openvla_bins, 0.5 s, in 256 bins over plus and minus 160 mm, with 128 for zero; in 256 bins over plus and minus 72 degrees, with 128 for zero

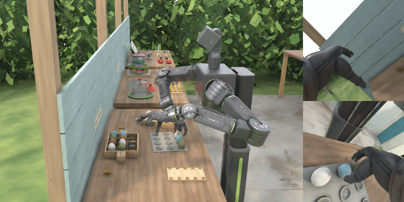R 175 193 1967, 0 95 31, 77 20 -60, 54, tips 13 6 104, 20 73 105, 5 73 105, -8 34 55, -18 32 50. L -18 119 1414, -58 76 30, 81 57 13, 81, tips 13 11 103, 20 -89 104, 5 -90 105, -8 -34 56, -18 -32 50. Base. Camera 882, 0 -95 -32

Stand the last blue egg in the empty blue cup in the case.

126 157 138 129 128 129 130 128 134 128 128 122 128 128 123 128 128 128 128 128 128 128 128 128 128 128 128 128 255 128 128 128 128 128 128 128 128 128 128 128 128 128 128 128 128 128 128
